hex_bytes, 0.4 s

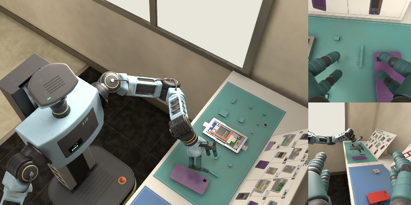R -305 1001 212, 79 7 61, 61 -10 -78, 112, tips 19 -66 131, 19 66 131, -19 66 131, -19 -66 131. L 186 1226 552, 52 79 -33, -53 0 -85, 63, tips 19 40 122, 19 -39 122, -19 -39 122, -19 39 122. Base. Camera 1290, -2 82 57, 100 3 0

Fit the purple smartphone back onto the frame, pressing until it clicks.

7FC8037F7800800800000800800800800800800800800800800800800725A757E683D7B87BD6FA800800800800800800800800800800800800800800800
